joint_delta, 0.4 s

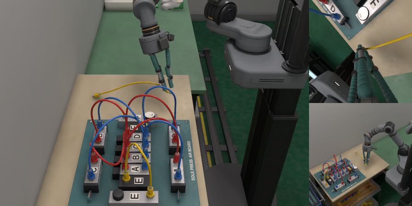R joints 37 -71 30 103 11 65 -95, 407 194 113, -28 28 -92, 96 9 -27, 19. Torso joints 859. Base. Camera 450 1322 853, 0 -81 -59, -100 -1 1

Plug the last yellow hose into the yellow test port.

R522361411600577176683482 B500500500
